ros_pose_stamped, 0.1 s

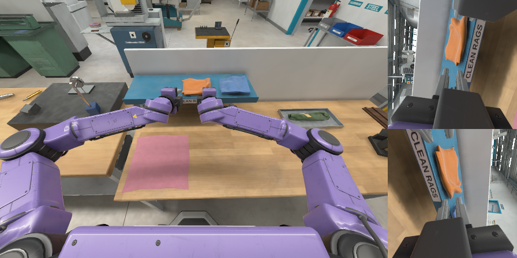R 611 -58 270, 93 -2 -38, 38 1 93, 18. L 609 72 273, 91 -22 -36, -37 -1 -93, 18. Base. Head 0 52. Camera 126 0 636, 62 0 -79, 0 -100 0
right_pose: {position: {x: 0.6108, y: -0.0584, z: 0.2701}, orientation: {x: 0.588, y: 0.586, z: 0.386, w: 0.403}}
right_gripper: {position: 0.0180}
left_pose: {position: {x: 0.6087, y: 0.0722, z: 0.2732}, orientation: {x: -0.541, y: 0.622, z: -0.461, w: 0.329}}
left_gripper: {position: 0.0183}
base: {forward: 0.0000, left: 0.0000, turn_left: 0.000}
head: {pan: 0.002, tilt: 0.907}

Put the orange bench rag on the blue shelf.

right_pose: {position: {x: 0.6120, y: -0.0584, z: 0.2720}, orientation: {x: 0.590, y: 0.587, z: 0.383, w: 0.400}}
right_gripper: {position: 0.0150}
left_pose: {position: {x: 0.6059, y: 0.0760, z: 0.2722}, orientation: {x: -0.556, y: 0.614, z: -0.457, w: 0.325}}
left_gripper: {position: 0.0423}
